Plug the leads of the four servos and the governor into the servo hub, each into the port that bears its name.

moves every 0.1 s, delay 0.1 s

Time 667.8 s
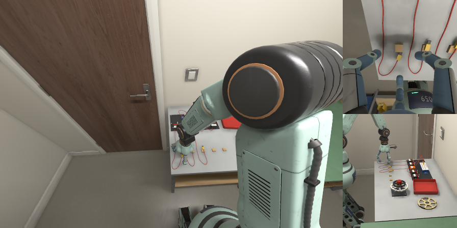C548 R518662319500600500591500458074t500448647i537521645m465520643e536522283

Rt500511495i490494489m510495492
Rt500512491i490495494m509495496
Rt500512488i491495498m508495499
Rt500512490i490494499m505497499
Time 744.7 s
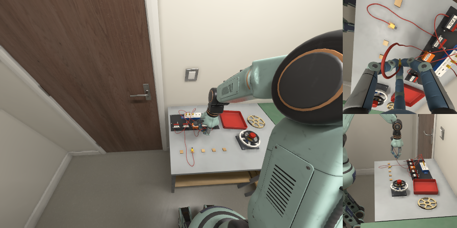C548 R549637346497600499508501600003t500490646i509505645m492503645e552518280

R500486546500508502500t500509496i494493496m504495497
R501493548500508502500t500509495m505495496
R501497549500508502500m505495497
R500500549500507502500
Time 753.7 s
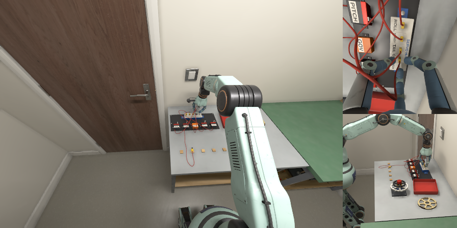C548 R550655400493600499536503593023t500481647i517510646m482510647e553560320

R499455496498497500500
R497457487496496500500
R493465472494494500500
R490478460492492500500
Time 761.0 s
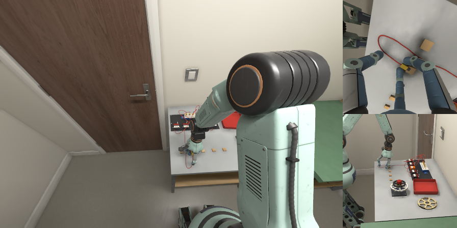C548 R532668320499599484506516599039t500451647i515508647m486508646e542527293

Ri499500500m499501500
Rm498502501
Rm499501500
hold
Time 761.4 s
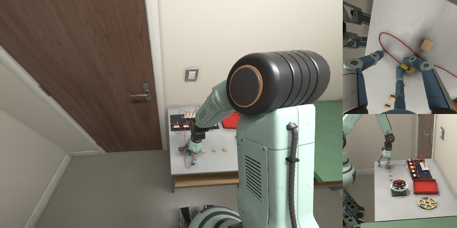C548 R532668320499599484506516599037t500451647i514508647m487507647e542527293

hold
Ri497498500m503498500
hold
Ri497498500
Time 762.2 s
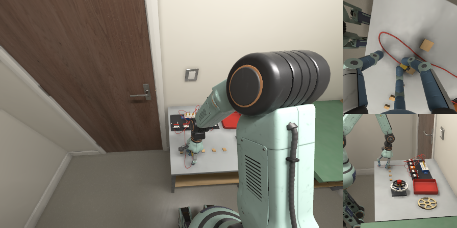C548 R532668320499599484506516599034t500451647i512506648m488506648e542527293

Ri490499495m510498495
Ri488500494m511499494
hold
hold
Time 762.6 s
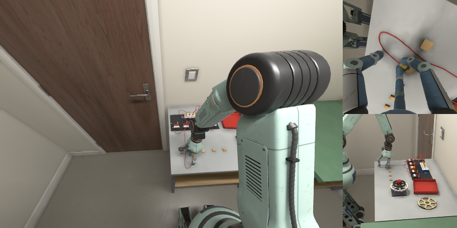C548 R533668320499599484506516599033t500451647i511505647m489505647e542527293

hold
R500499499
R500498499498500500500
R501498499494497500500
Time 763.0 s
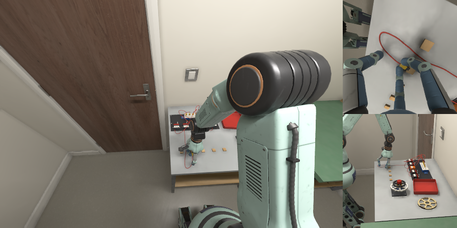C548 R532667320499599484506517598033t500451647i511505647m489506647e542527292

R501500501490495500500
R501500501486495500500
R501500500485495500500
R501500501484495500500
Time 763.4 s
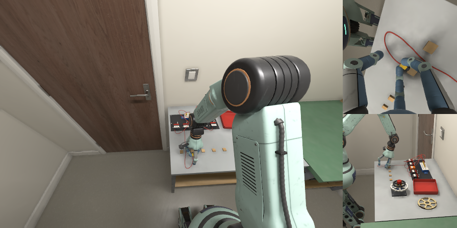C548 R533667319501594467500533594033t500451647i511505647m489506647e542531297

R500500502484496500500
R500500503486497500500
R500500504489499500500
R499500504493500499500
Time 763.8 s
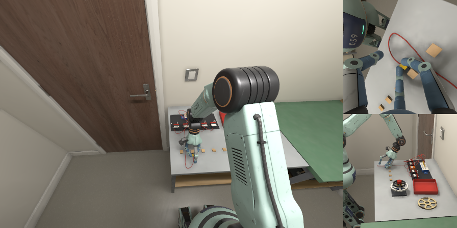C548 R533667319503585447495553585033t500451647i511505647m489506647e541539305

R499500503499500499500
R500498502504500500500
R500496502508500501500
R500497502512500501500
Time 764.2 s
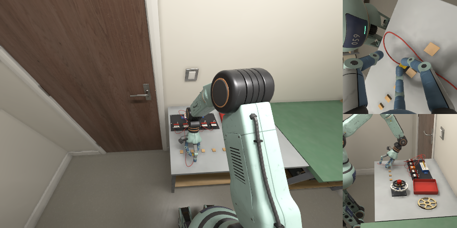C548 R533666321503585447495553585033t500451647i511505646m489506647e541541306

R500498501515500501500
R500498501516500501500
R500499501517500501500
R500500501517500501500
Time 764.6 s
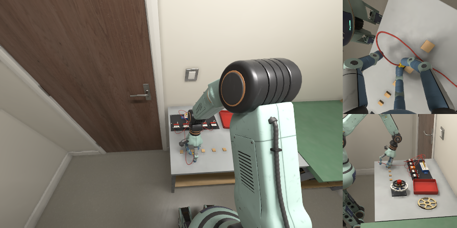C548 R533665322502595468494532594033t500451647i511505646m489505647e542533299

R500501501517500500500
R501501500518500500500
R500501499517500501500
R500501499510500501500
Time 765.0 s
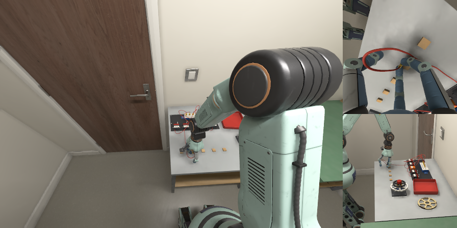C548 R533666323501600494494506600033t500451647i511505646m489505647e542526290

R500500500
R500500501501500500500
hold
hold
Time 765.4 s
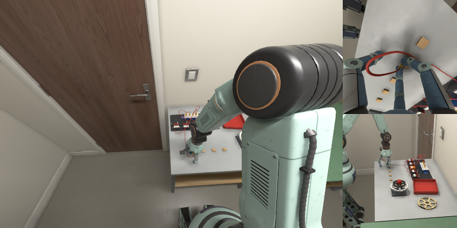C548 R533666323500600500494500600033t500451647i511505646m489505647e542524288

Rt500504500i499501501m502501500
Rt500520501i499502501
Rt500512504i498503501m504502499
Rt500513503i496503499m506502498
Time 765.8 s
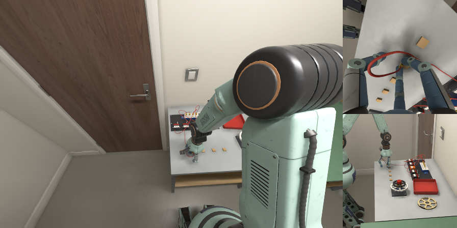C548 R533666323500600500494500600027t500462648i512506648m488506648e542524288

Rt500516501i494502498m508502497
Rt500519498i493500496m508501496
Rt500521496i491498494m509499495
Rt500515496i489496493m509497495
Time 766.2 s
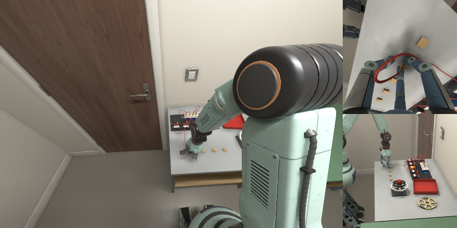C548 R533666323500600500494500600015t500481649i512508647m489508647e542524288

hold
hold
hold
R499499504t500492501i502502501m497502500
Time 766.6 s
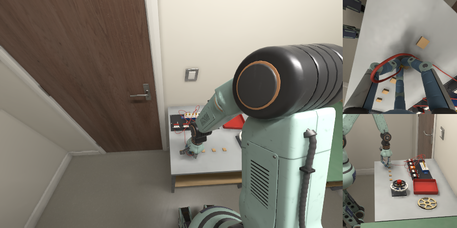C548 R533666323500600500494500600006t500493646i511506646m489506646e542524288

R499498508i503503501
R499499506m497503501
Ri502502501
Rt500499500i500500501m500500501
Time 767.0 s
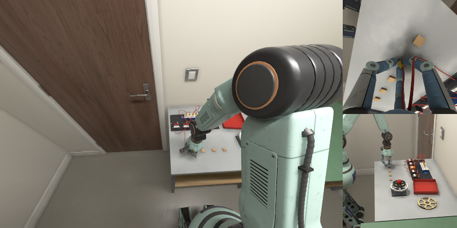C548 R533666325500600500494500600016t500485647i514508647m486508647e542524288

Ri499499500m501499500
hold
hold
Rt500505500i495497500m505497500
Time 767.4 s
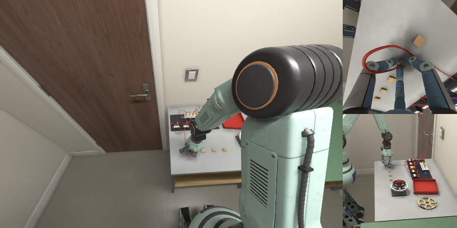C548 R533666325500600500494500600015t500485647i514508647m486508647e542524288

hold
Rt500505500i495497500m505497500
Rt500501499i499499499
Rt500507496i491495494m509494494
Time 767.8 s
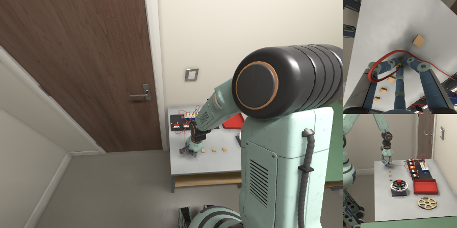C548 R533666325500600500494500600008t500488647i510506648m490506648e542524288

Rt500513492i483490488m517490488
Rt500517490i478487485m522487484
Rt500512494i487491492m514491491
R500499500
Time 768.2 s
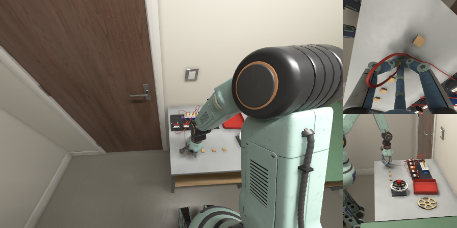C548 R533666325500600500494500600002t500490646i506505645m494505646e542524288

R500497500
R500493500
R500486502
R500480504
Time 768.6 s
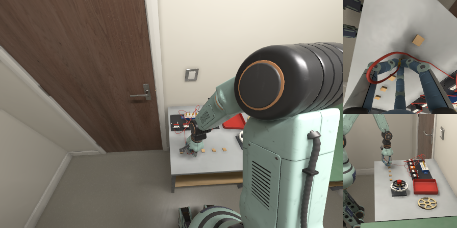C548 R533663325500600500494500600002t500489646i507505645m493505646e543523287

R500478506
R499480508
R499488505
hold
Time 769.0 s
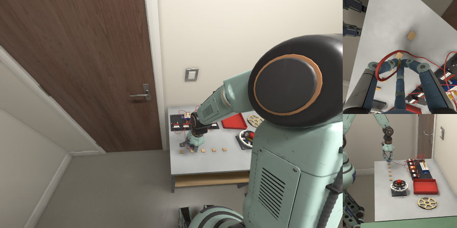C548 R532654328500600500494500600002t500489646i507505645m493505646e544519281

hold
hold
hold
R504490510499502500500t500511495i488492493m512492492
R507479521499505501500t500509495i490493493m510493493
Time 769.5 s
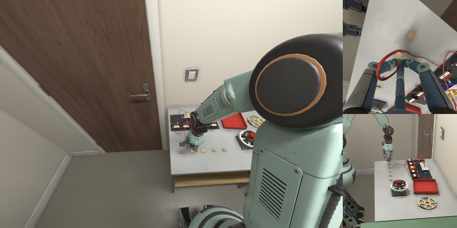C548 R533654328500600500494500600002t500489646i507505645m493505646e544519280

R509471529500507501500t500508496i491494494m509494494
R511467533500507501500i492495495m508494495
R512467537500507501500t500507496m507494495
R514471541499508500500
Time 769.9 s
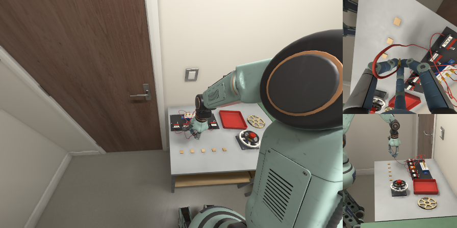C548 R537641341499600499504501600003t500489646i507505645m493505646e547518279

R515478545499508500500t500508496i492494495m509494494
R515486547500508501500t500509496i491494495
R516493548500508501500i491494494m510493494
R516498549500508500500
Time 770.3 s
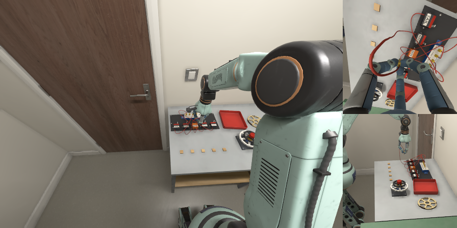C548 R543632361497600498517502599003t500489646i507505646m493505646e549522286

R516500549500507500500
R516501549501507501500
R516502549501506501500
R516506548501505500500
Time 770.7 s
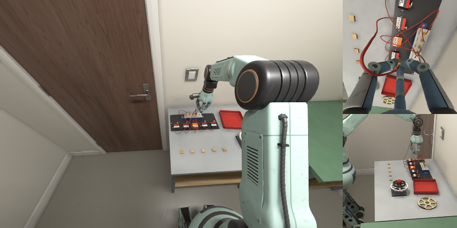C548 R550632383496600498528503596003t500489646i507505645m493505646e552534301

R513519542501505500500
R510531532501505500500
R506534519501503500500
R502531508501502500500
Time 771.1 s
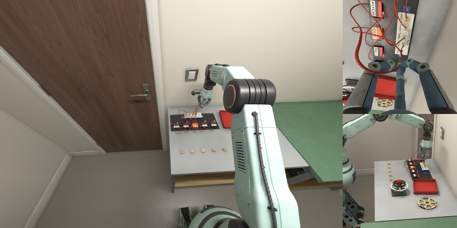C548 R556642399496600498534504594003t500489646i507505645m493505646e555553315

R500525501t500508497i493495496m507495495
R499520499t500506497i494496497m506496496
R499513500
R500508500m506495496
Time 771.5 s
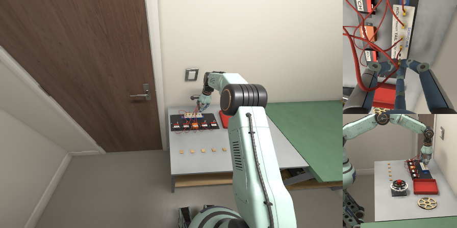C548 R556652400496600498536503593003t500489647i507505646m493505646e555559319

R500503500
R500501500
hold
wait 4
R500506500499499501500
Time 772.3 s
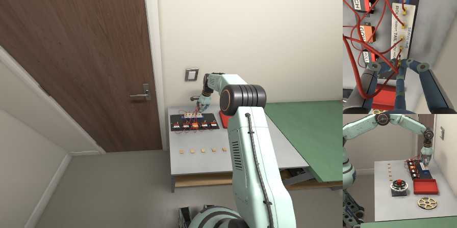C548 R556653400496600499535503593003t500489646i507505646m493505646e555560319

R501512501498499502500
R501512501
R500507500
R500504499
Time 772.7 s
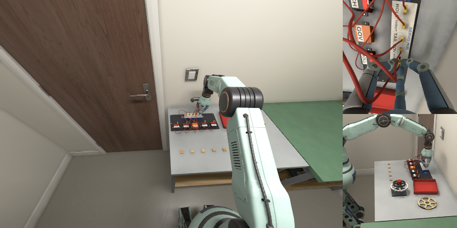C548 R556657400494600497535505594003t500489646i507505646m493505646e556563321

hold
hold
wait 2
R500501500
R500503500
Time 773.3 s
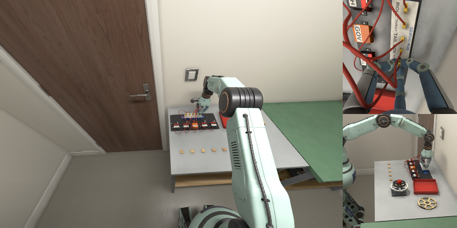C548 R556658400494600497535505594003t500489646i507505646m493505646e556563321

R500504500
R500504500
R500503500
R500503501
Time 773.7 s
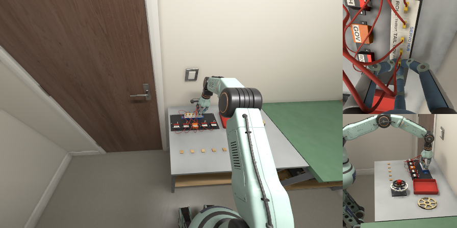C548 R556660400494600497535505594002t500489646i507506646m494504645e556564321

Rt500507497i493494496m506496497
R500503500t500508497i492494495m507496496
Rt500509496i491493494m508495495
hold
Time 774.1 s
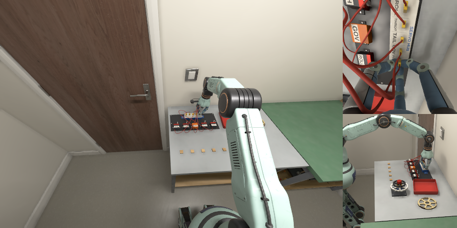C548 R556660400494600497535505594001t500489646i506506646m494503645e556564322

hold
Rt500513493i486490490m513492491
Rt500516491i482488487m517490488
Ri482487486m517490487
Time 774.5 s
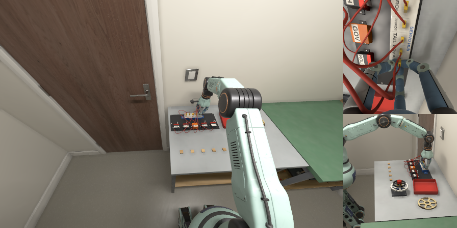C548 R556660400494600497535505594000t500490646i506506645m495503645e556564322

Rt500516491
R499504500
R499506500
R500507500
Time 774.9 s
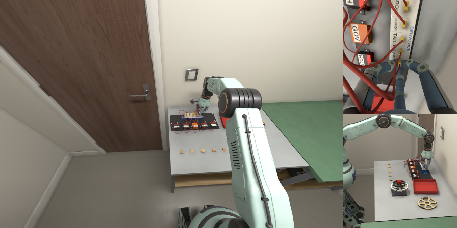C548 R556660400494600497535505594000t500490646i505505645m495503644e556564322

R500509500
R499510500
R499511500
hold
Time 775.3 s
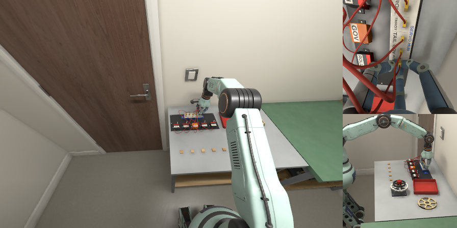C548 R556661400494600497534505594000t500491645i505506645m495503644e556565322

hold
hold
R498508500t500514492i486488489m515491490
R498507500t500513494i487489491m513492492
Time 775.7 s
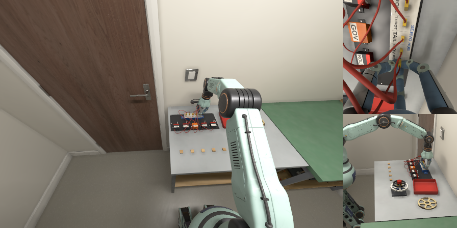C548 R556661400494600497534505594000t500491645i504506644m495503644e556565322

R499505500t500512494i488490492m512493492
R499504500t500511494i489490492m512493492
R499503500t500511494i489490492m511493493
R500502500m511494493
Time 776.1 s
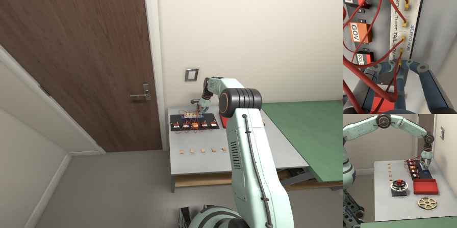C548 R557661400494600497534505594000t500490646i505506645m495503644e556565322

R500502500t500510495i490491493
Rm510494494
hold
hold
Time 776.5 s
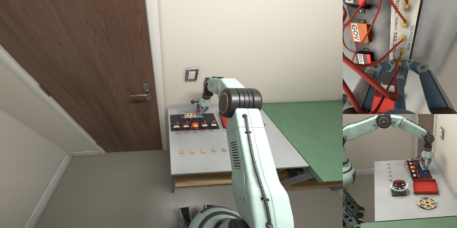C548 R557660400494600497534505594000t500490646i505506645m495503644e556564322

hold
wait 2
R500501500
R500500500
R501500500
